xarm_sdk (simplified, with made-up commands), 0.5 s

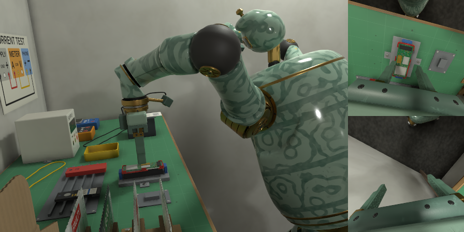R 579 -384 167, 0 0 -100, 0 100 0, 110. L 338 443 68, 0 0 -100, -74 67 0, 54. Base. Camera -296 995 338, 66 -72 -20, -75 -66 -10
right.set_servo_cartesian([579.1, -384.3, 167.1, 180.0, -0.1, 180.0])
right.set_gripper_position(850)
left.set_servo_cartesian([337.7, 443.3, 68.2, -179.9, 0.3, -132.1])
left.set_gripper_position(418)
base.move(0.0, 0.0, 0.0)

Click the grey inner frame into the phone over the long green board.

right.set_servo_cartesian([579.3, -384.0, 167.1, 180.0, 0.0, 180.0])
left.set_servo_cartesian([377.4, 558.8, 70.9, -180.1, 0.1, -131.1])
base.move(0.0, 0.2, 0.0)
